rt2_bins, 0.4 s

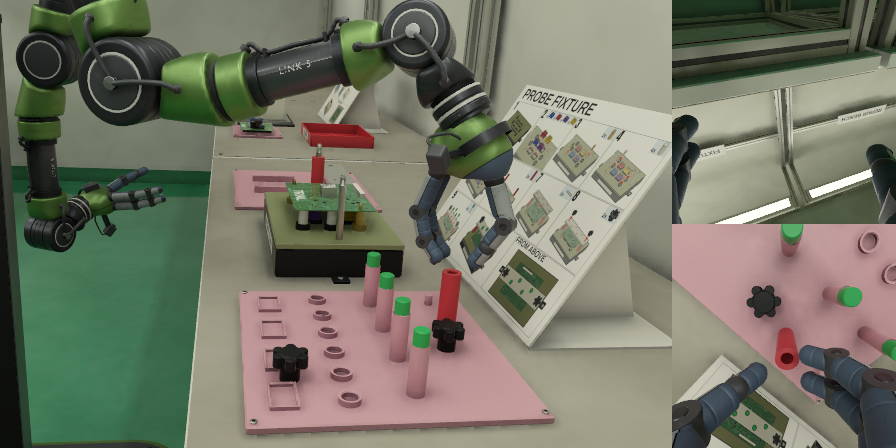R 571 -444 96, 0 0 -100, -77 64 0, 25, tips 0 -22 146, 12 20 147, -12 20 147. L 148 364 -28, 91 27 31, -32 94 14, 126, tips 0 75 145, 12 -74 147, -12 -74 147. Base. Camera 312 -1118 325, 17 95 -28, 99 -16 6

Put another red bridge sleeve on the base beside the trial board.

0 127 128 111 128 128 128 204 128 128 128 128 128 128 128 128 128 128 128 128 128 128 128 0 128 128 128 128 128 128 128 128 128 128 128 128
